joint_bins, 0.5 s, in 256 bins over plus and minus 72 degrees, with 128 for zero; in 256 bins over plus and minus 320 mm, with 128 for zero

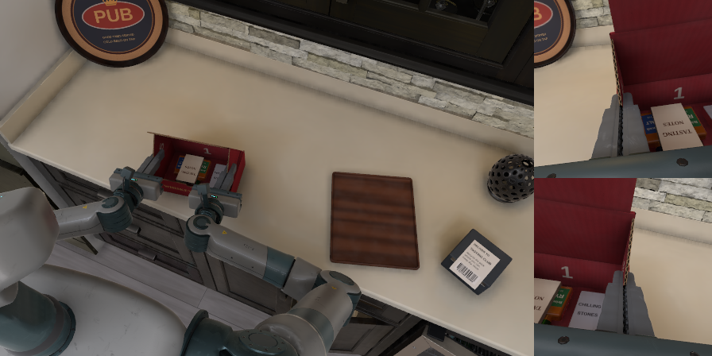R joints 35 18 -80 107 -32 -82 82, 625 2 112, 94 3 -34, 3 -100 0, 2. L joints 20 41 -60 119 -31 -66 80, 618 217 111, 94 3 -34, 3 -100 0, 2. Torso joints 936. Base. Camera 14 -276 1151, 50 14 -85, 26 -96 -1

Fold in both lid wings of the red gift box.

128 128 128 128 127 129 128 0 123 130 128 135 124 124 127 32 128 128 128 128
